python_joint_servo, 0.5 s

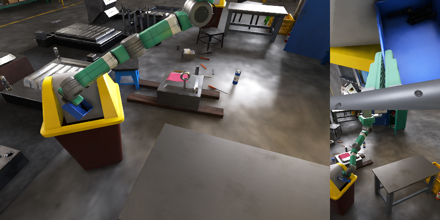R joints 148 66 -79 35 24 -82 -9, -559 -433 163, -61 28 -74, 77 0 -64, 4. Torso joints 41. Camera 175 -975 775, -24 71 -67, 94 33 1
arm.servo_j([2.589, 1.159, -1.373, 0.612, 0.421, -1.427, -0.150])
arm.gripper.move(0.004)
torso.move(0.041)

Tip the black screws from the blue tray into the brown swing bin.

arm.servo_j([2.585, 1.140, -1.462, 0.641, 0.289, -1.468, 0.284])
arm.gripper.move(0.001)
